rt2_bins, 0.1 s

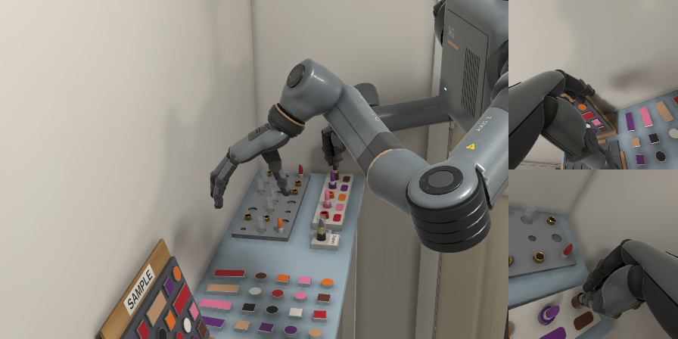R 273 -499 61, 0 1 -100, 40 -92 -1, 0, tips 18 38 123, 24 53 124, 6 56 125, -14 43 56. L 514 75 274, 0 0 -100, -100 0 0, 96, tips 17 13 122, 29 -106 123, 6 -107 125, -18 -107 121. Base. Camera 552 1168 821, -4 -91 -42, -100 6 -4

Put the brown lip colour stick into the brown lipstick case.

0 128 128 126 128 128 128 255 128 126 129 128 129 128 128 130 129 128 128 128 128 128 128 128 128 128 0 128 128 128 128 128 128 128 128 128 128 128 128 128 128 128
